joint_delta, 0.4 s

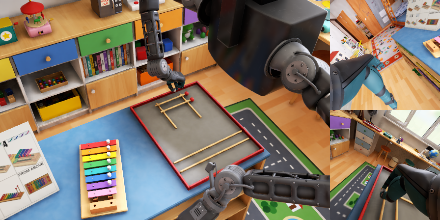R joints 32 82 -106 121 66 -64 -127, 34 -397 61, -3 -10 -99, -100 7 3, 2, tips 15 34 124, 16 57 125, 6 44 70, -10 40 62. L joints 33 83 -62 130 30 -52 67, 428 318 238, 0 0 -100, -100 0 0, 96, tips 15 12 123, 21 -106 124, 4 -106 125, -13 -107 122. Torso joints 510. Camera 716 664 1171, -36 -61 -71, -86 50 1

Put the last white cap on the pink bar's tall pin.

R596429531461674487597498t501514496i502487495m500500496r500501496 L501501501501503499499500 T498
